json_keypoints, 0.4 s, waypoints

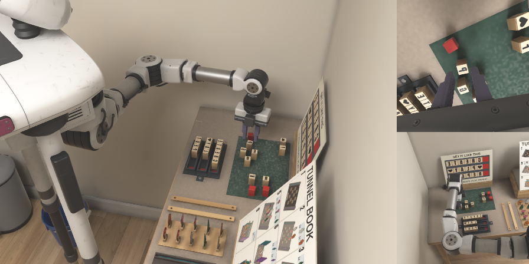R 756 -139 62, 0 0 -100, 48 -88 0, 29. Base. Camera -41 -838 966, 48 59 -65, 78 -63 0
{"arm": {"points": [755.3, -138.7, 182.2, 743.9, -117.6, 62.1, 767.3, -160.6, 62.3]}, "base": [0.0, 0.0, 0.000]}

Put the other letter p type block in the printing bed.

{"arm": {"points": [755.6, -140.2, 154.7, 743.5, -118.4, 34.8, 766.9, -161.4, 34.6]}, "base": [-0.2, -0.1, 0.000]}
